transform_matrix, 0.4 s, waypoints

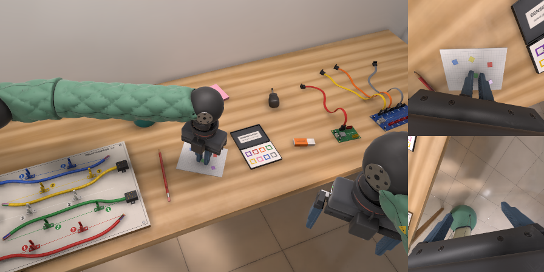R 619 -405 226, 0 0 -100, 0 -100 0, 110. L 809 -55 15, 0 0 -100, -5 -100 0, 12. Camera 278 -268 794, 60 24 -77, 40 -92 2
right matrix: 1.000 0.000 -0.002 0.619 0.000 -1.000 0.002 -0.405 -0.002 -0.002 -1.000 0.226; gripper: 0.110
left matrix: 0.999 -0.051 -0.003 0.809 -0.051 -0.999 0.000 -0.055 -0.003 0.001 -1.000 0.015; gripper: 0.012

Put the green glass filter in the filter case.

right matrix: 1.000 0.000 -0.001 0.619 0.000 -1.000 0.001 -0.405 -0.001 -0.001 -1.000 0.226
left matrix: 0.999 -0.051 -0.004 0.809 -0.051 -0.999 0.001 -0.056 -0.004 0.000 -1.000 0.015; gripper: 0.009
